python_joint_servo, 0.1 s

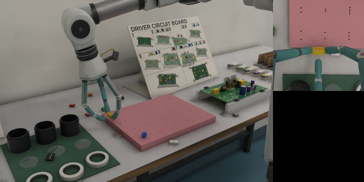R joints 92 40 -104 89 -94 90 105, 518 -213 49, -11 -23 -97, -58 81 -13, 26, tips 0 -21 199, 17 11 199, -15 8 199. Torso joints 349. Base. Camera 47 425 457, 46 -80 -38, -87 -50 0
arm.servo_j([1.607, 0.696, -1.821, 1.554, -1.643, 1.567, 1.832])
arm.gripper.move(0.026)
arm.move_thumb(0.000, -0.021, 0.199)
arm.move_index(0.017, 0.011, 0.199)
arm.move_middle(-0.015, 0.008, 0.199)
torso.move(0.349)
base.move(0.000, 0.000, 0.000)

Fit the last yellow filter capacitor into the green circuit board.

arm.servo_j([1.632, 0.800, -1.833, 1.662, -1.648, 1.551, 1.705])
arm.gripper.move(0.023)
arm.move_thumb(0.000, -0.020, 0.198)
arm.move_index(0.015, 0.009, 0.199)
